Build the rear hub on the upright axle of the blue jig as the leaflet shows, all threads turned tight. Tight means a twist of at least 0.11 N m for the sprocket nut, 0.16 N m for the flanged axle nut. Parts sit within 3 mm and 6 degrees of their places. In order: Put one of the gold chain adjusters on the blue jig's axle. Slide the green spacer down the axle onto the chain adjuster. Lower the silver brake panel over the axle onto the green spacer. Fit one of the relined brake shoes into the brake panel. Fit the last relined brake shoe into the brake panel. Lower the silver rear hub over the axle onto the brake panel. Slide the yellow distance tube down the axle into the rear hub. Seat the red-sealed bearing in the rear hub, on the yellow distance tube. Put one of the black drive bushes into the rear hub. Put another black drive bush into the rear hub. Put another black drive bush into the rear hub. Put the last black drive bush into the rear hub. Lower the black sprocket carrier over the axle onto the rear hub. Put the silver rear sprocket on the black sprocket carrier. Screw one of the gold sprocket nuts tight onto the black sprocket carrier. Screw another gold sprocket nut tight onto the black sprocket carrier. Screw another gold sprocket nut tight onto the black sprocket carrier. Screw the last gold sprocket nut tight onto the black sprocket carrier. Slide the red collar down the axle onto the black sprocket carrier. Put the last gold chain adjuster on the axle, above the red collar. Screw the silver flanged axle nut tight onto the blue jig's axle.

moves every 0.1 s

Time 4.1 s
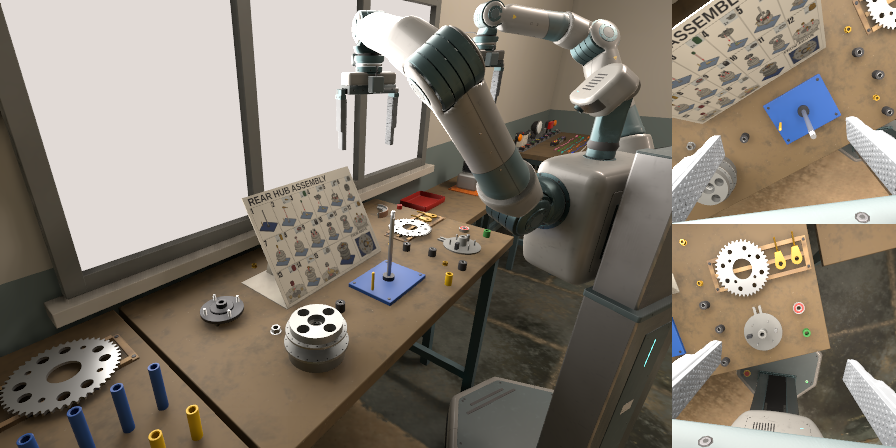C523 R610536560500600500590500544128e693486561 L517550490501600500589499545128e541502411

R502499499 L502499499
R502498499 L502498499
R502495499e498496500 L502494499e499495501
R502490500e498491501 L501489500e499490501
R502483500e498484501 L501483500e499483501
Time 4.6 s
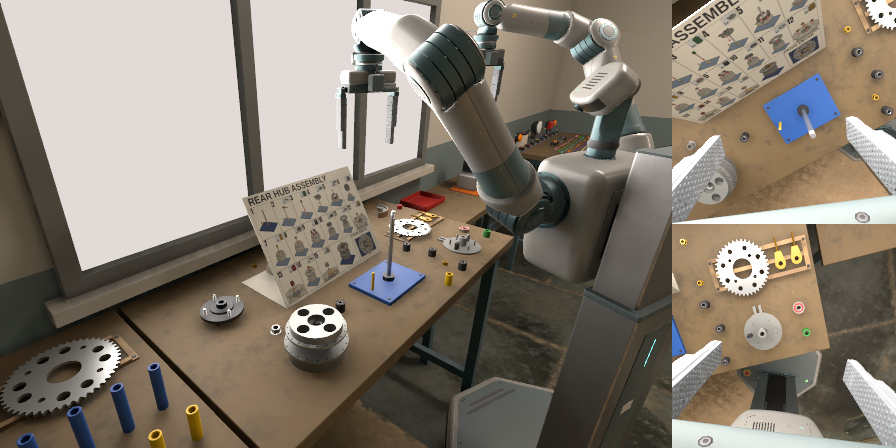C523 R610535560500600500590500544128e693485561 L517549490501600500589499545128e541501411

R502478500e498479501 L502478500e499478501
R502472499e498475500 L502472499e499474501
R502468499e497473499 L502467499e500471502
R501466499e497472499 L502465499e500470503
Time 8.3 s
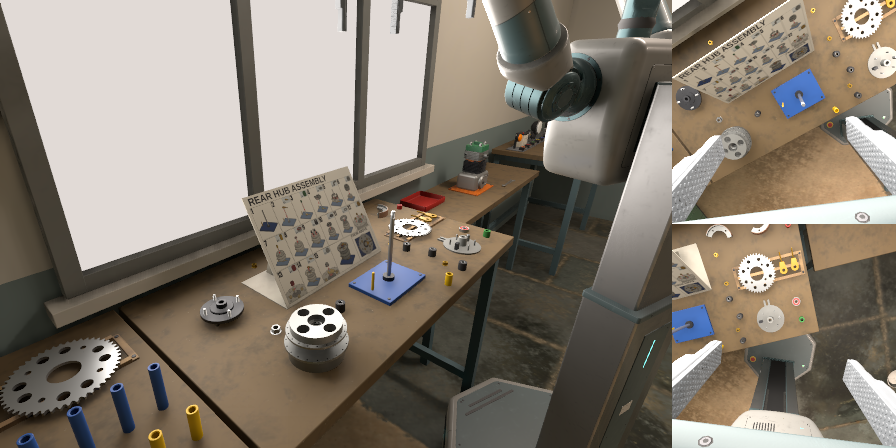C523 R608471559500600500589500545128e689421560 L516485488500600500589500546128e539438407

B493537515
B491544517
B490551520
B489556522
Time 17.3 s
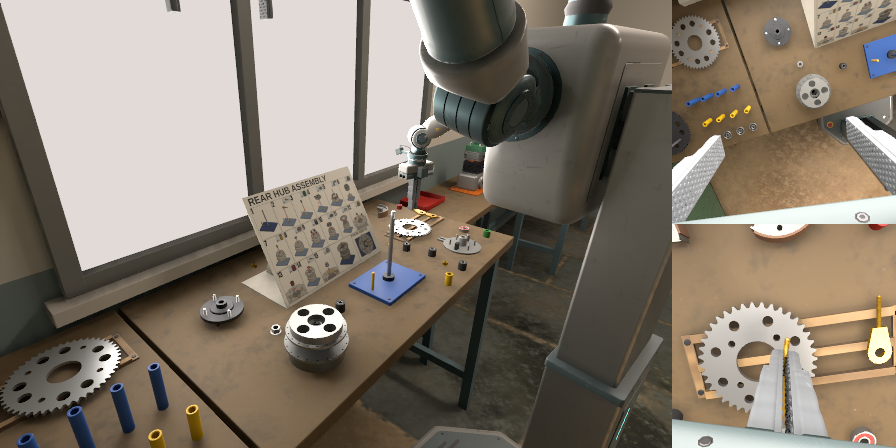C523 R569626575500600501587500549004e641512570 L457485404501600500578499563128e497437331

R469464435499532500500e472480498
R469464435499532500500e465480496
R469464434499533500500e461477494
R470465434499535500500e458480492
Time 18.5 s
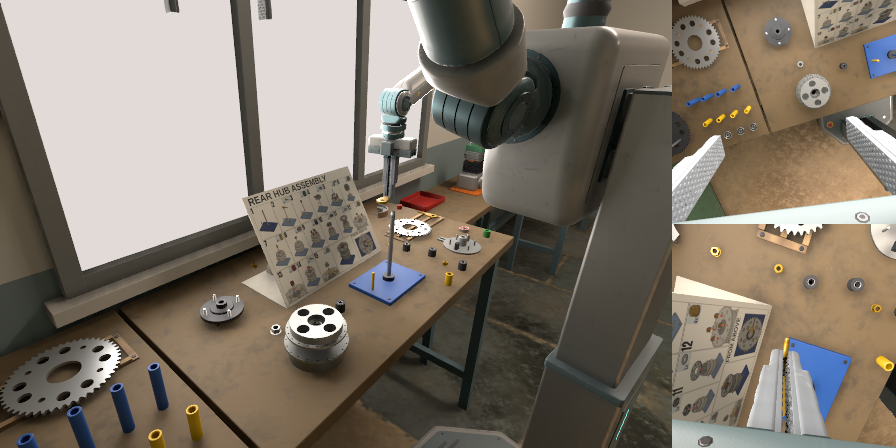C523 R537592512500600501584500445004e600491559 L456486404501600500578499563128e497438331

R485480465499514500500
R490487476499509500500
R495493488
hold
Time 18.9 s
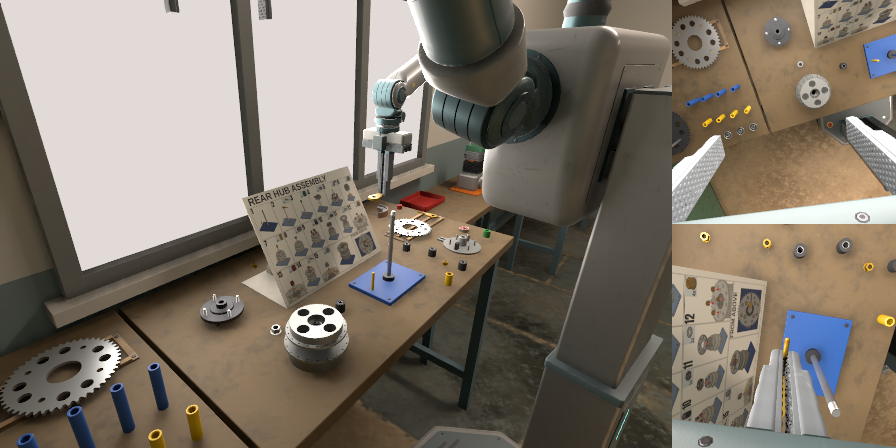C523 R532586503500600501576500435004e592487554 L456486404501600500578499563128e497438331

R501498499
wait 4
R502499500
hold
hold
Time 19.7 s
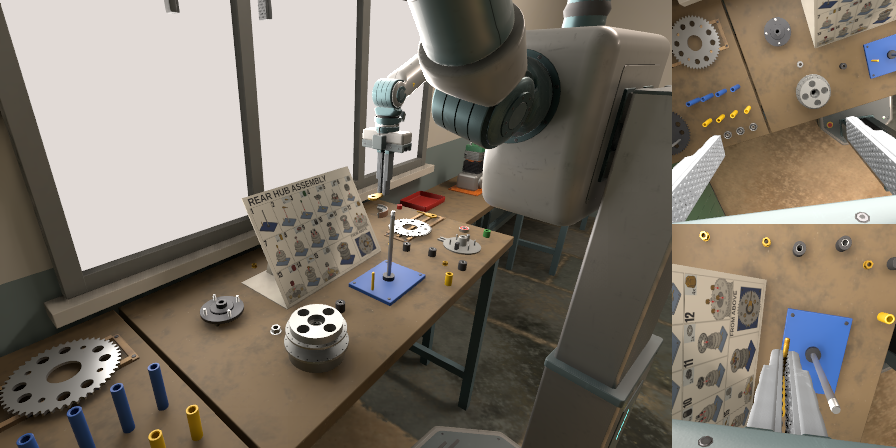C523 R532586502500600500575500434004e592487554 L456486404501600500578499563128e497438331

R511500491
R519500481
R528501470500501501500
R532501466e493496494
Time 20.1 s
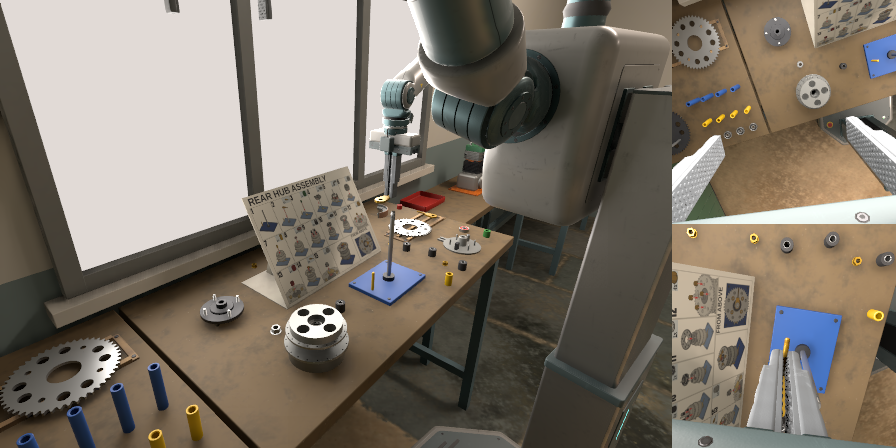C523 R537587496499600501575501434004e592487554 L456486404501600500578499563128e497438331

R528502469e492496494
R522504476
R514507486
R508510493
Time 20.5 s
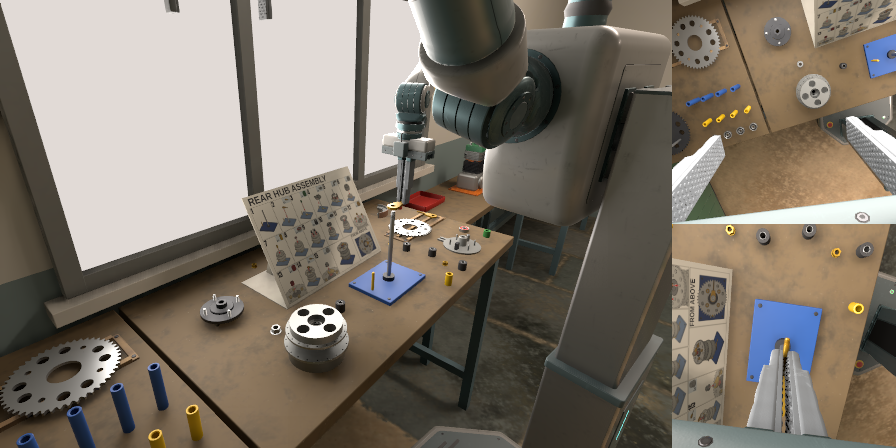C523 R544588489499600501575501434004e589486552 L456486403501600500578499563128e497438331

R504511498
R502510500
R502507500
hold
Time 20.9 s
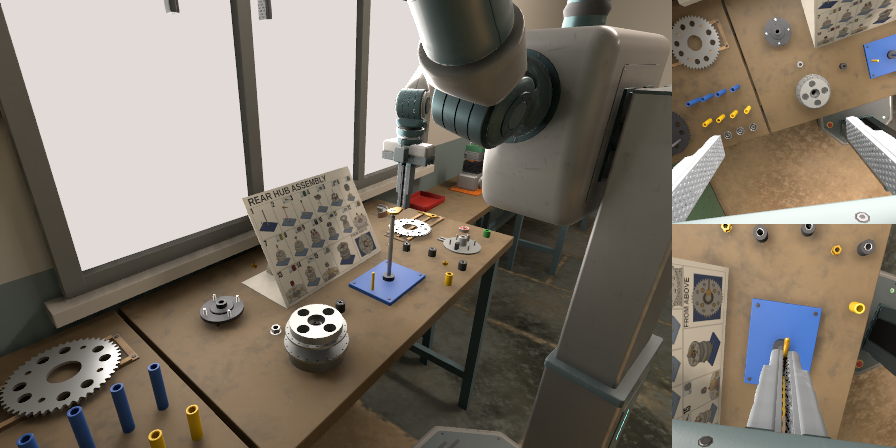C523 R544592488499600500575501434004e588489552 L456486404501600500578499563128e497438331

hold
hold
hold
R502509500
R502518500
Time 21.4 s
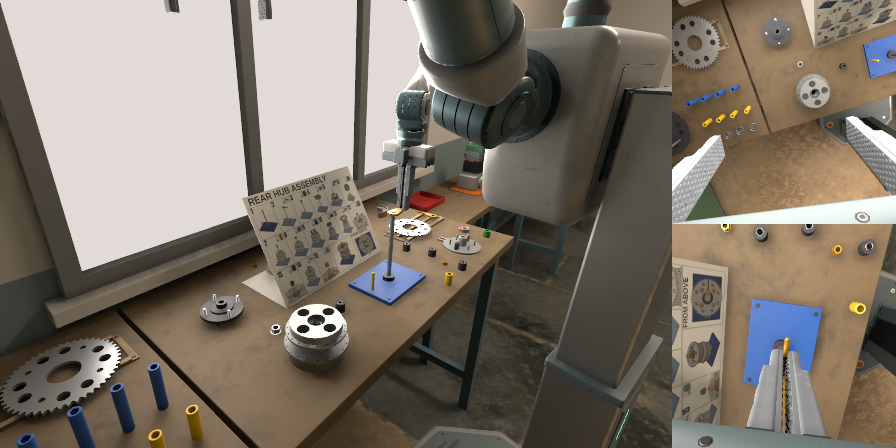C523 R544593488499600500575501434004e588489552 L456486404501600500578499563128e497438331

R502526500
R502528501
R502530500e491521498
R502530500
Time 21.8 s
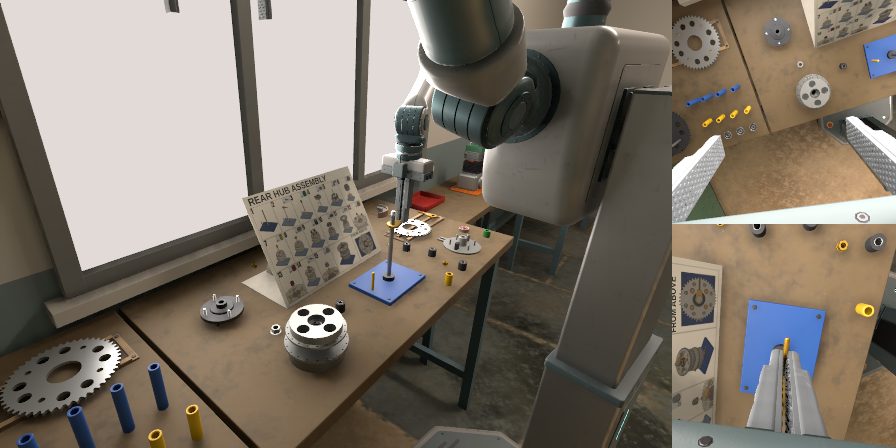C523 R544602488499600500575501434004e586497553 L456486404501600500578499563128e497438331

R502530500
R502529500
R503529500
R502529500
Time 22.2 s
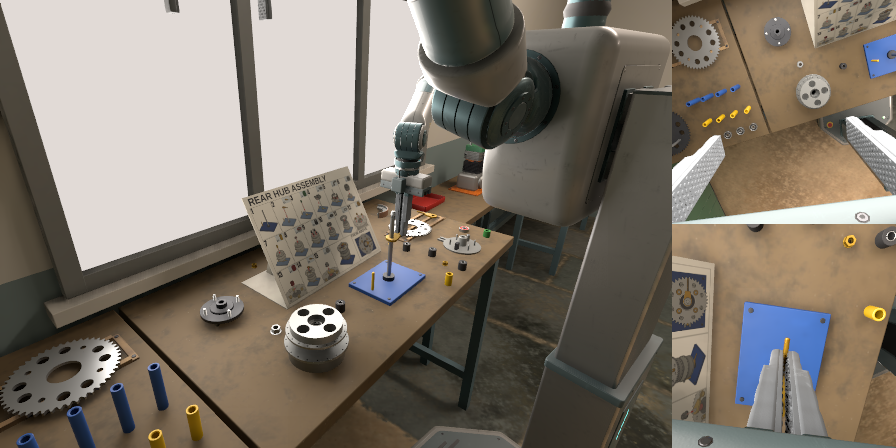C523 R544612488499600500575501434004e584504552 L456486404501600500578499563128e497438331

R502530500
R502530500e494523497
R502530501e494521496
R502529501
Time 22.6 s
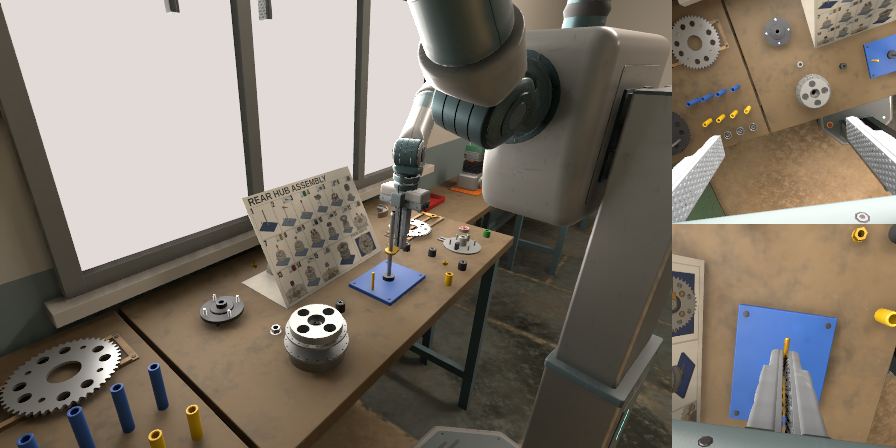C523 R544622488499600500575501434004e583512552 L456486404501600500578499563128e497438331

R503529500
R503529500
R503529500
R502529500
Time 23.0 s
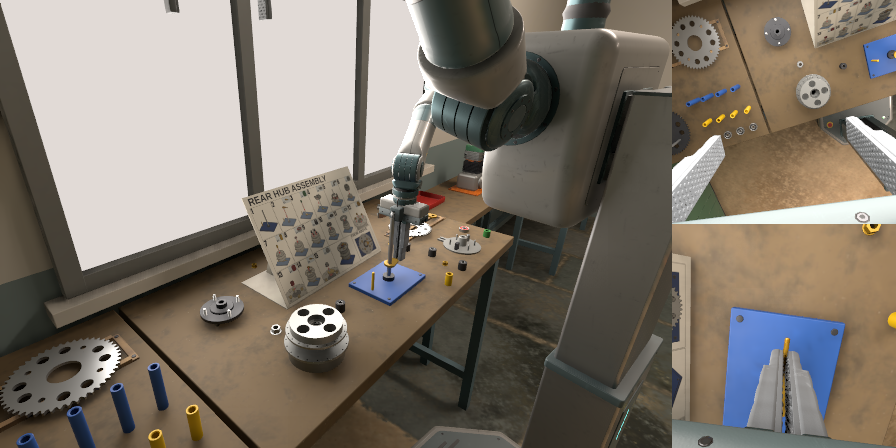C523 R544632488499600500575501433004e582520551 L456486404501600500578499563128e497438331

R502525501
R502520500
R502512500
hold
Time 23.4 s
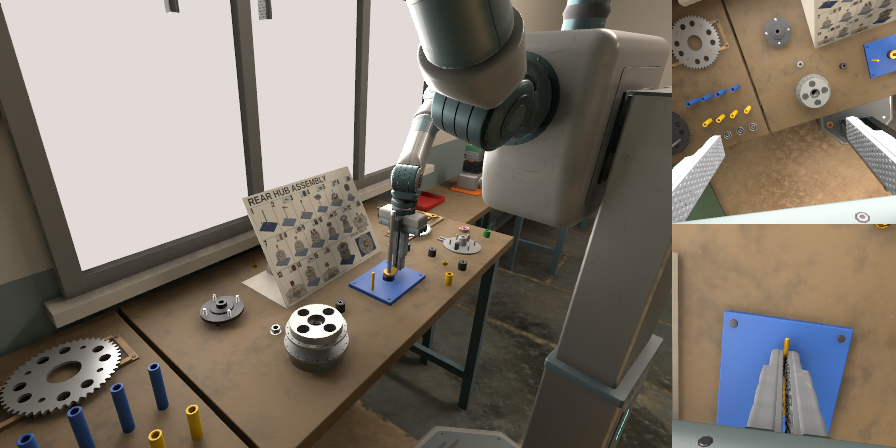C523 R544638488499600500575501433004e582526550 L456486404501600500578499563128e497438331

hold
hold
R503500500501500500512
hold
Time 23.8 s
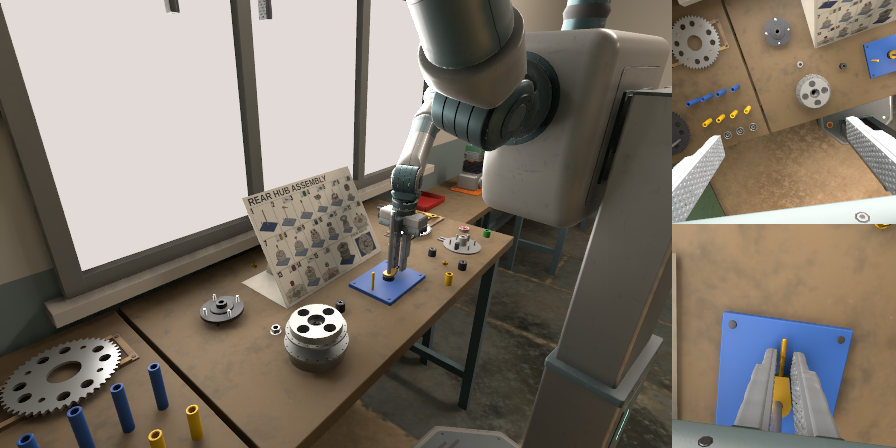C523 R544639489499600500575501433016e582526550 L456486404501600500578499563128e497438331

hold
R501499500
R502493501500499500530
R504483503e503485504
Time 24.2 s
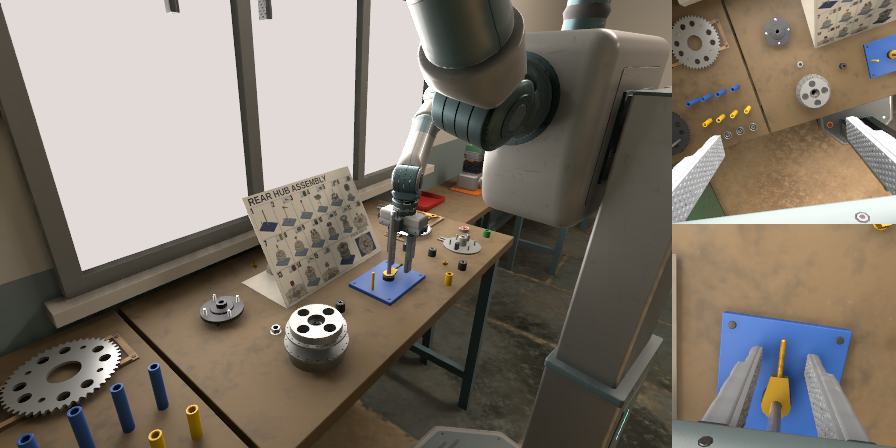C523 R545638489499600501575501434046e582526550 L456486404501600500578499563128e497438331

R513476510498497501500e514478511
R527476520497495502500e532474523
R542482532496493503500e553478533
R555488542495491503500e570478538
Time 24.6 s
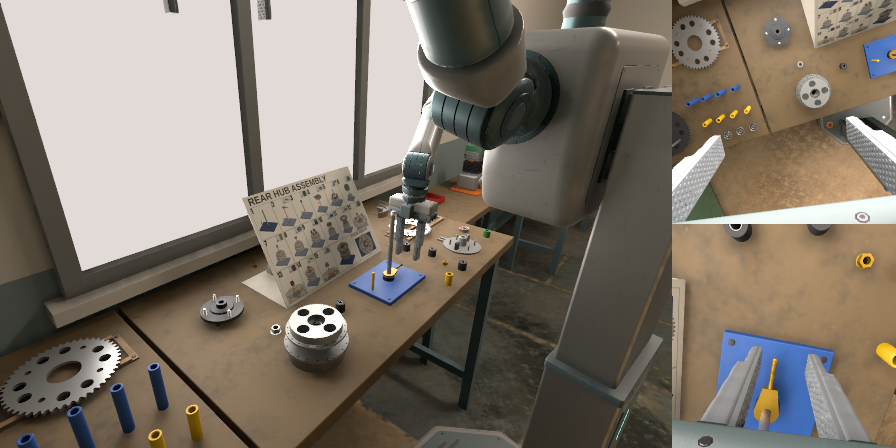C523 R553631495497600498579501438046e590519556 L456486403501600500578499563128e497438331

R563491548495490503500e583479538
R568493550495489503500e592477534
R569494550495489503500e596476527
R568494549494489503500e595473518
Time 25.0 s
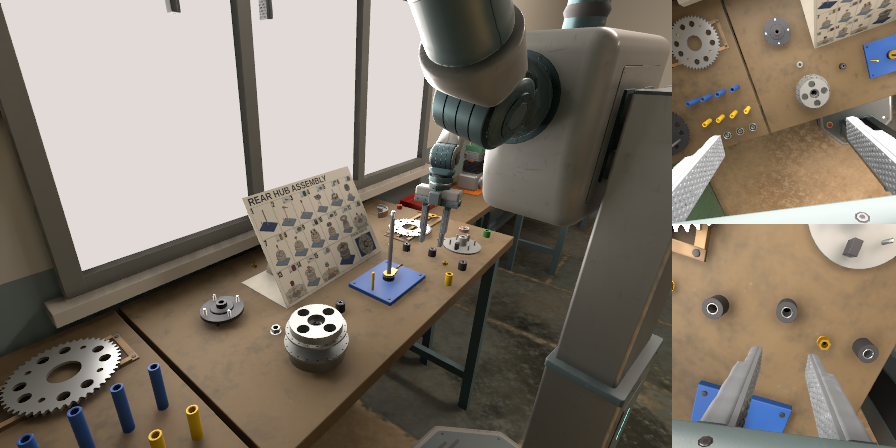C523 R575629512494599491586501448046e619512568 L457485404501600500578499563128e497438331

R567495549494490503500e603479511
R566495549494490503500e612492502
R566496549495490502500e622507493
R567497549495490502500e624518481
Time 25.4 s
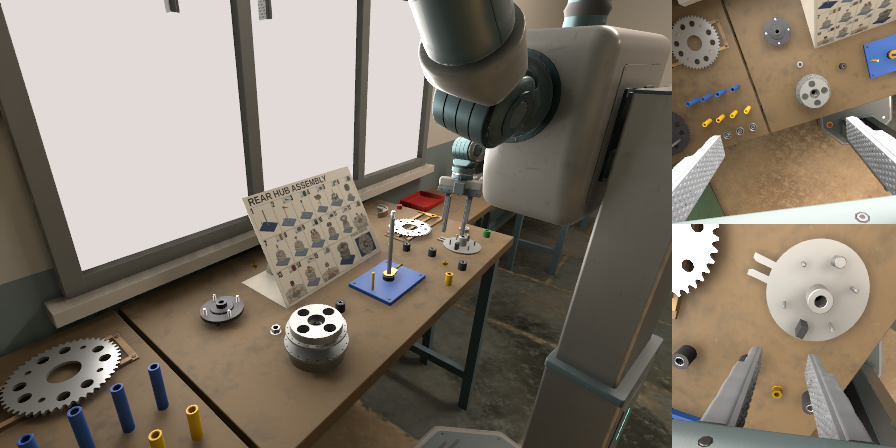C523 R596627528492598484591501458046e656507569 L457485404501600500578499563128e497438331

R568498550495489502500e618526470 Le499500502
R569498550494489502500e606528462
R568498549494489502500e590525459
R567498548494489501500e568515464
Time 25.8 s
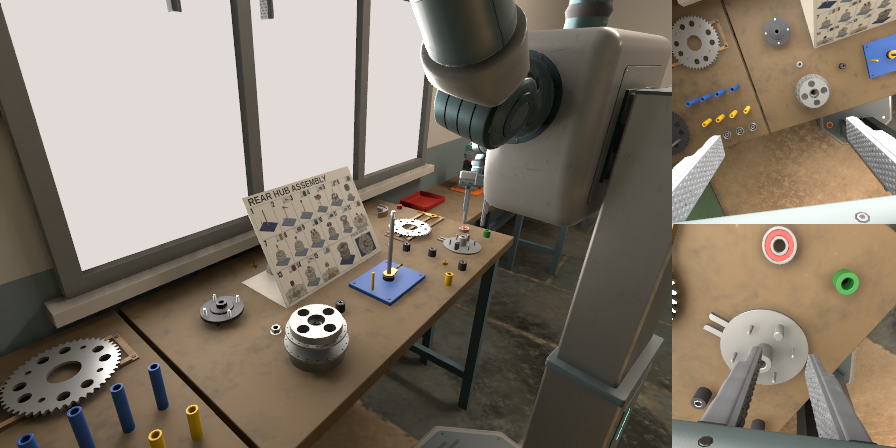C523 R618627544491597476595501469046e693516558 L457485404501600500578499563128e497438331

R560500543495490501500
R549506535496491501500
R534512525497492501500
R521517514
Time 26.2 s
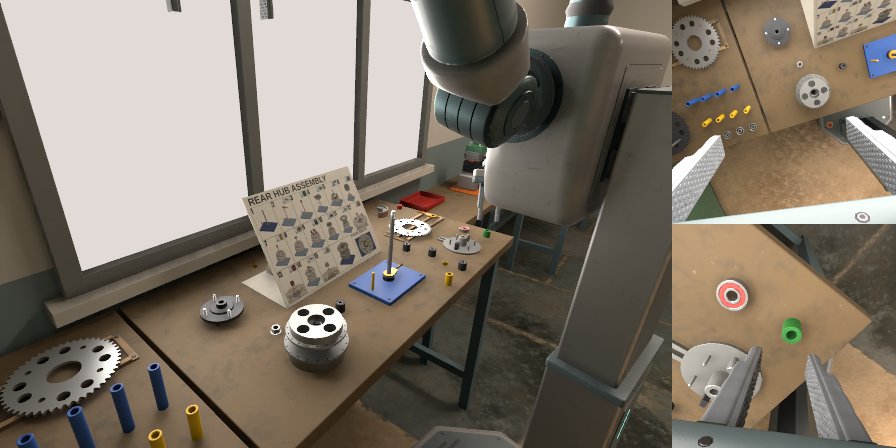C523 R634629555492595470598501478046e705518550 L457485404501600500578499563128e497438331

R510515507
R504510501
R501504500
hold
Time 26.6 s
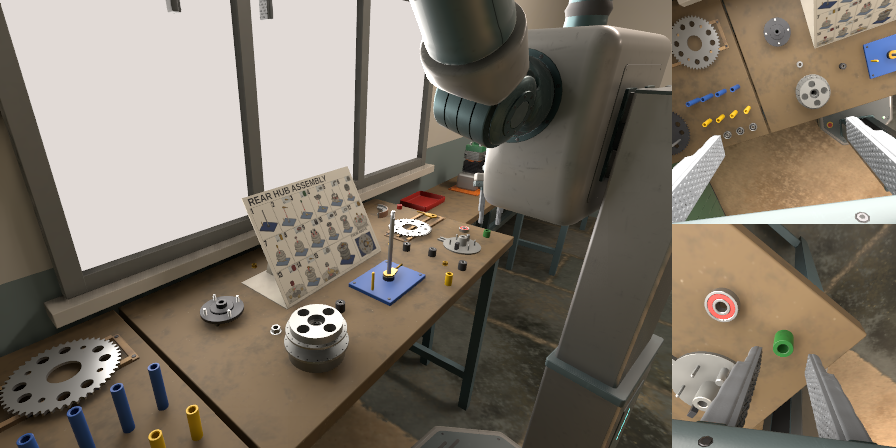C523 R636633556493595470598501480046e704519551 L457485404501600500578499563128e497438331

hold
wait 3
R499499499
hold
hold
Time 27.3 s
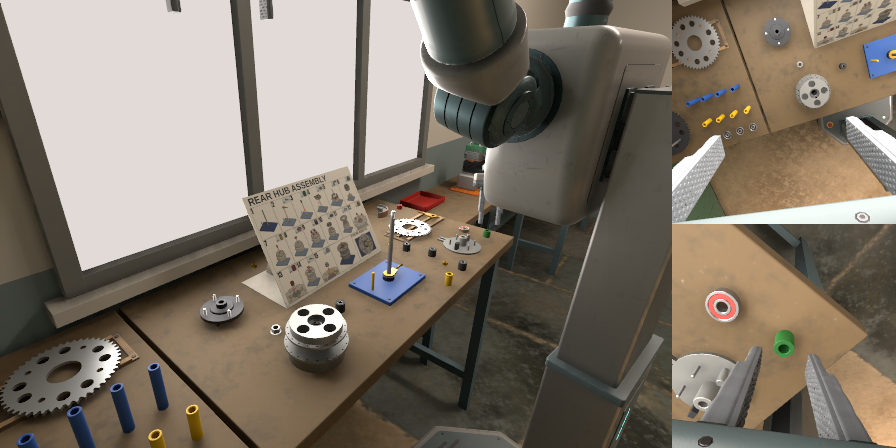C523 R635633556493595470598501480046e704519551 L457485404501600500578499563128e497438331

R499499499
hold
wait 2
R501510498
R501520498
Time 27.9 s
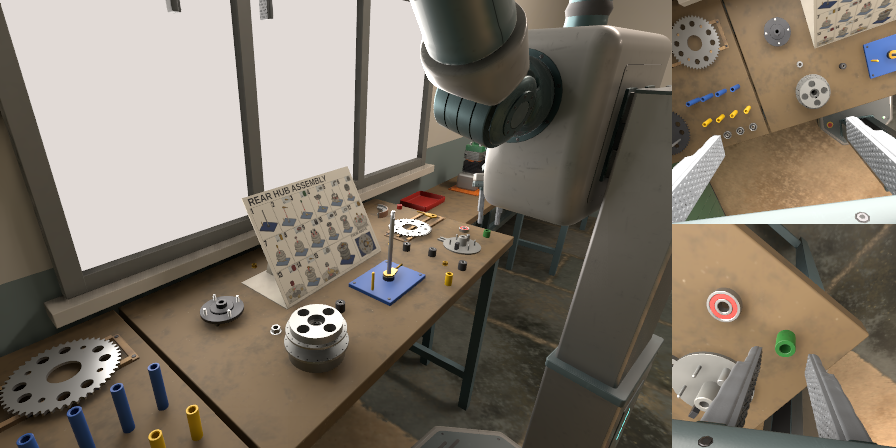C523 R635633556493595470598501480046e704519551 L457485404501600500578499563128e497438331

R501528498
R500527499
R500519499
hold
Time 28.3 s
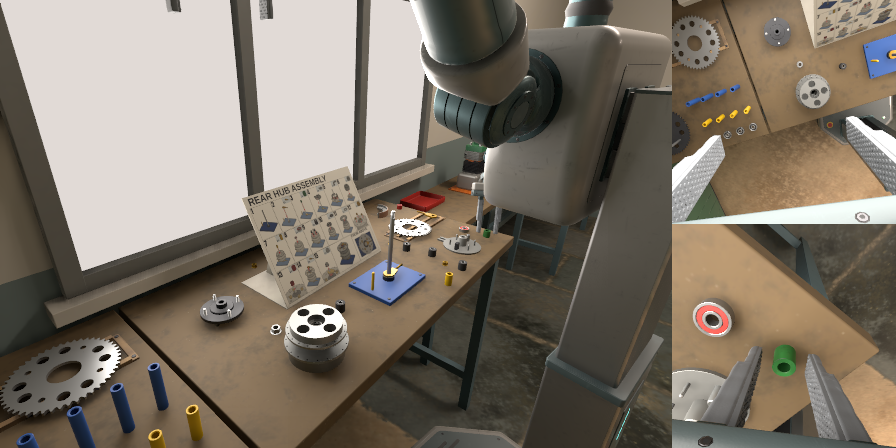C523 R635642556493595470598501480046e700523553 L457485404501600500578499563128e497438331

R501502499
hold
hold
R500499499500500500460
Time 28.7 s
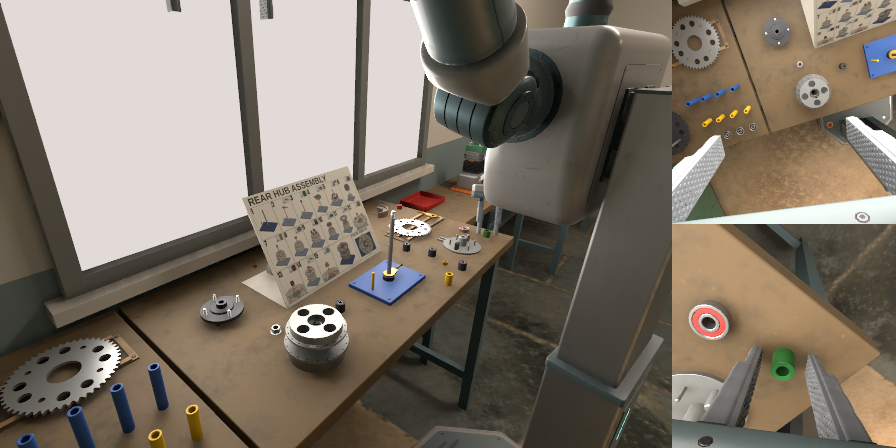C523 R635643556493595470598501480046e700523553 L457485404501600500578499563128e497438331

R500499499500500500460
R500499499500500500460
hold
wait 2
R498489498
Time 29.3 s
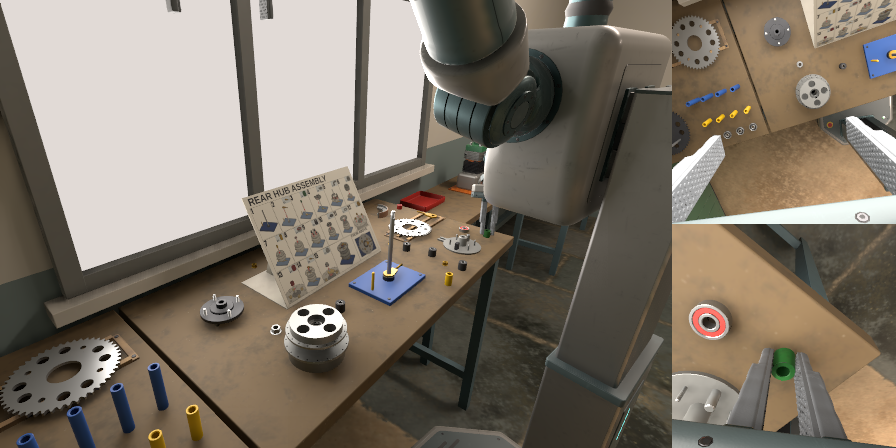C523 R635643556493595470598501480022e700523553 L457485404501600500578499563128e497438331

R494478495500501500500
R481468485500502500500
R468464474500504500500
R454463463500504500500
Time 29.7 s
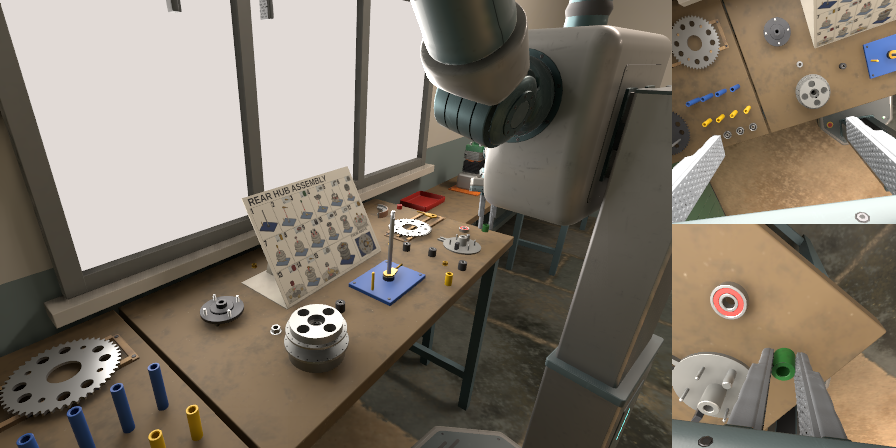C523 R630635552493595470597501478022e701521553 L457485404501600500578499563128e497438331

R447463458500505500500
R443463455499505500500e469493518
R442462454499505500500e461491521
R442462453499505500500
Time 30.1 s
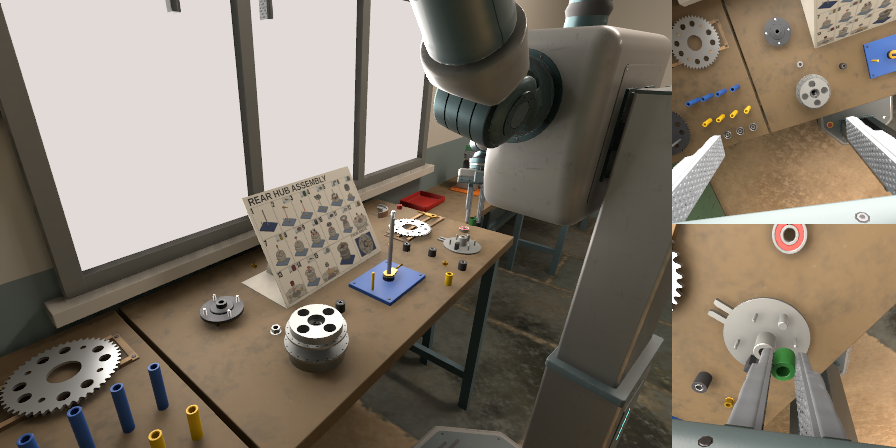C523 R612623539491595471596500472022e693519558 L457485404501600500578499563128e497438331

R443462453499505500500
R443462453499506501500
R443462454499506501500e440491519
R443463454500506501500e434487518
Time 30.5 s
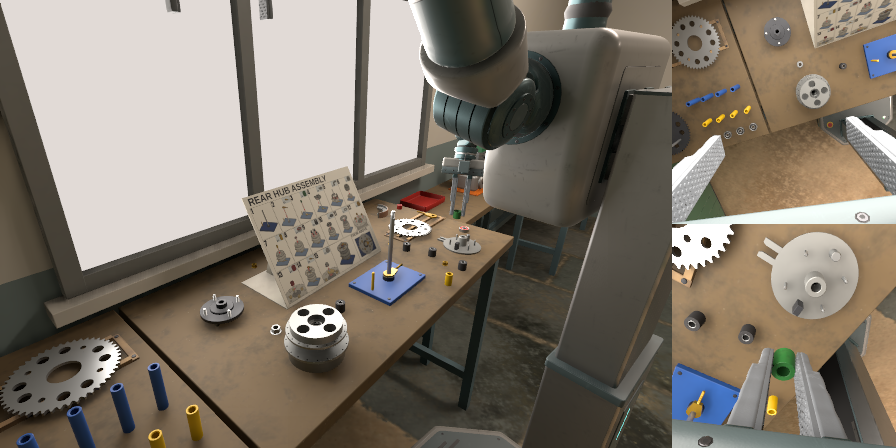C523 R593611524490595471594500466022e676516565 L457485404501600500578499563128e497438331

R442463454500506500500e427485517
R442463453500506500500e423486512
R442463453499505501500e422483507
R443462453499505501500
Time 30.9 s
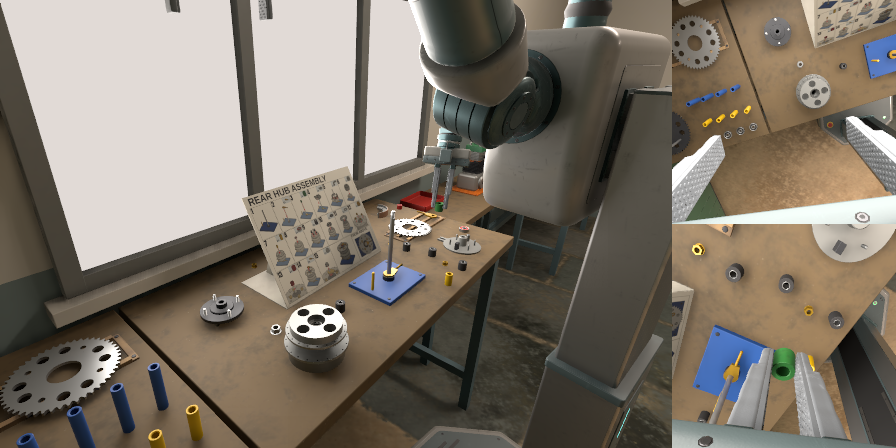C523 R573599510488595472592500461022e651511570 L457486404501600500578499563128e497438331

R444463455499505501500
R450467459
R457471465500503501500
R469479473e456486492
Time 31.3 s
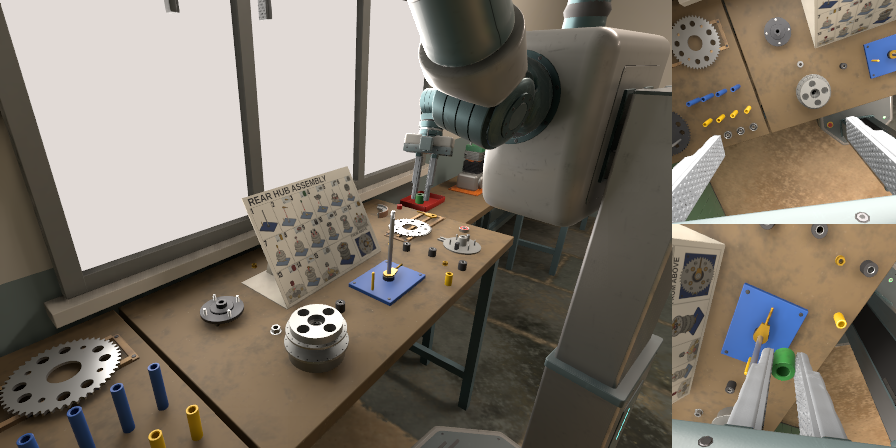C523 R555588496487595473590500456022e627505569 L456486404501600500578499563128e497438331

R480485482500502501500
R491492491
hold
hold
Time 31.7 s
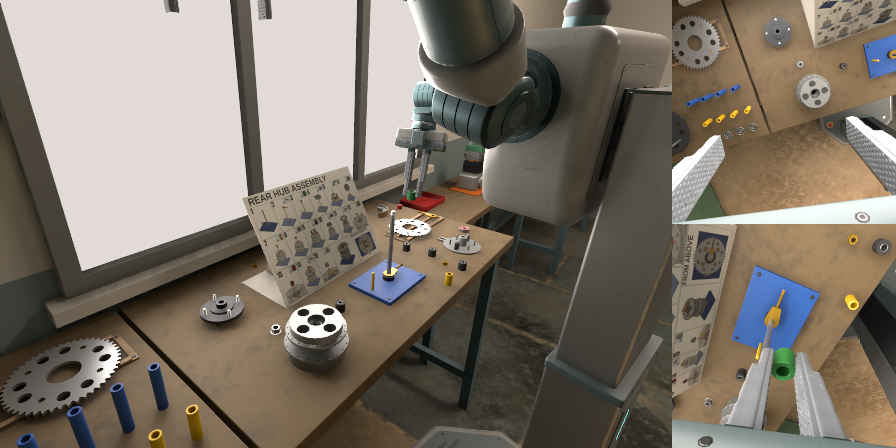C523 R550584492486595473589501455022e620502567 L456486404501600500578499563128e497438331

hold
hold
R501499499
hold
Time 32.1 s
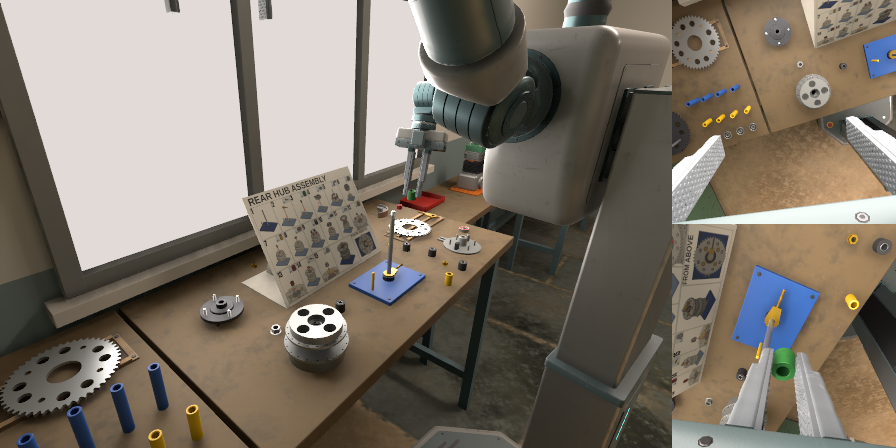C523 R550584492486595473589501455022e620502567 L456486404501600500578499563128e497438331

hold
R503499500
hold
hold
